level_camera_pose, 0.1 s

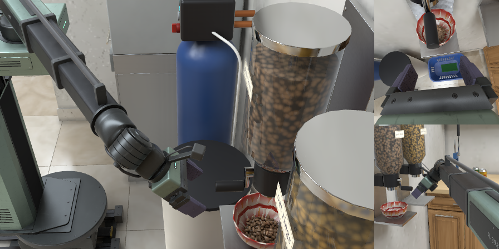R 18 729 637, 70 72 3, 4 0 -100, 94. Base. Camera 1836, 0 65 76, 100 0 0
R504682409570572503504500400094 B500500500

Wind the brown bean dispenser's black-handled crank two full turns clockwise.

R495680409574567503505500400094
